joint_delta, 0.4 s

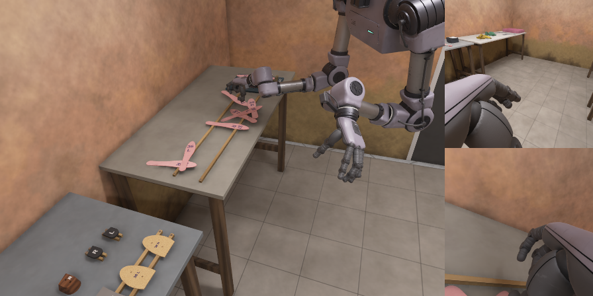R joints -1 -3 91 -53 -58 75, 491 -363 911, 29 -22 -93, 49 -80 34, 25, tips 16 18 108, 23 74 109, 5 43 74, -11 40 66, -27 38 60. L joints -18 -4 133 -51 -88 105, 328 399 1053, 58 21 -79, 27 -96 -5, 96, tips 15 12 123, 26 -105 124, 5 -106 125, -16 -106 122, -40 -102 103. Torso joints 639. Base. Camera 653 1047 1628, -4 -81 -58, -99 11 -9

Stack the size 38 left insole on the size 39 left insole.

R608487382553344533501t499500500i500500500m500500500r500500500l500500500 L500500500501500500500 B500500500
